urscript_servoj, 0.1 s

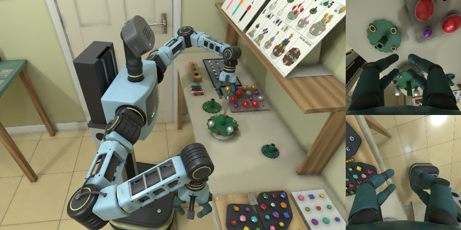R joints 135 96 -108 118 -81 115 24, 336 -422 939, 0 0 -100, -100 -1 0, 36, tips 19 -26 131, 19 26 131, -19 26 131, -19 -26 131. L joints 121 65 -114 109 -66 83 32, 438 242 891, -2 -21 -98, 99 -16 2, 18, tips 19 17 131, 19 -17 131, -19 -17 131, -19 17 131. Torso joints 546. Base. Camera 340 -765 1601, -13 74 -65, 99 17 0
servoj([2.3570, 1.6740, -1.8920, 2.0645, -1.4114, 2.0146, 0.4250]) # right
rq_move(173) # right
set_thumb([0.019, -0.026, 0.131]) # right
set_index([0.019, 0.026, 0.131]) # right
set_middle([-0.019, 0.026, 0.131]) # right
set_ring([-0.019, -0.026, 0.131]) # right
servoj([2.1178, 1.1287, -1.9840, 1.9101, -1.1586, 1.4480, 0.5577]) # left
rq_move(214) # left
set_thumb([0.019, 0.017, 0.131]) # left
set_index([0.019, -0.017, 0.131]) # left
set_middle([-0.019, -0.017, 0.131]) # left
set_ring([-0.019, 0.017, 0.131]) # left
set_torso([0.546])
set_base([0.000, 0.000, 0.0000])

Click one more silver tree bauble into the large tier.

servoj([2.0979, 1.1796, -2.0084, 1.8398, -1.2319, 1.3140, 1.0093]) # left
rq_move(215) # left
set_middle([-0.019, -0.018, 0.132]) # left
set_ring([-0.019, 0.016, 0.131]) # left
set_base([0.000, 0.000, -0.0002])
